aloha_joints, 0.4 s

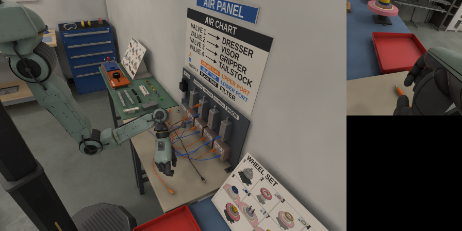R joints 37 8 105 -43 -110 106, 353 -388 101, 15 -28 -95, -89 -45 -1, 10, tips 22 36 129, 23 77 130, 8 53 89, -14 49 79. Torso joints 744. Base. Camera -123 -789 889, 61 52 -60, 65 -76 1
[0.639, 0.145, 1.840, -0.756, -1.923, 1.851, 0.09, 0.022, 0.036, 0.129, 0.023, 0.077, 0.130, 0.008, 0.053, 0.089, -0.014, 0.049, 0.079, 0.744, 0.000, 0.000, 0.000]

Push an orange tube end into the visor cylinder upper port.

[0.694, 0.097, 1.753, -0.741, -1.911, 2.025, 0.09, 0.022, 0.035, 0.128, 0.023, 0.078, 0.130, 0.008, 0.053, 0.089, -0.014, 0.049, 0.079, 0.744, 0.000, 0.000, 0.000]
